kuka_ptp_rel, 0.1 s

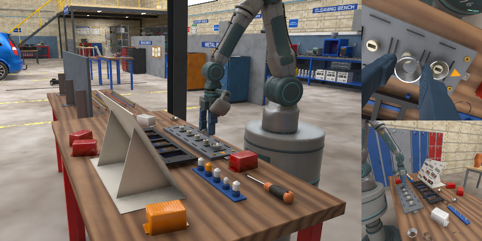R joints 16 10 141 2 28 -17, 344 -86 935, 1 1 -100, 0 100 1, 45. Torso joints 173. Base. Camera 1073 882 1301, -50 -83 -25, -86 51 1

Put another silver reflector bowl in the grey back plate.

PTP_REL {A1 0.37, A2 0.93, A3 0.23, A4 0.05, A5 -1.16, A6 -0.41}
GRIP(38.9)
